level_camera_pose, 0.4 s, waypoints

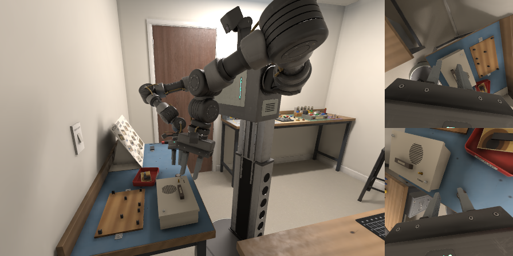R -84 419 823, -3 86 -50, -72 33 61, 42. L -11 287 491, -22 97 -12, -90 -15 41, 34. Base. Camera 518, 0 27 96, 100 0 0
R479605456497586450428533561042 L497572373478597488410485541034 B500500500

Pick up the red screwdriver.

R474607476500590456475542587042
